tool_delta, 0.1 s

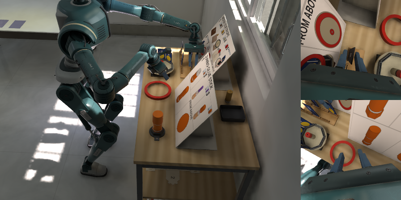R 81 927 1220, 39 88 27, 58 -1 -82, 43. L 264 1008 1433, -3 87 -49, -100 -1 5, 24. Base. Camera 1087, 1 67 74, 100 -2 0

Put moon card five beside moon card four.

R500500500 L500501500500500500476
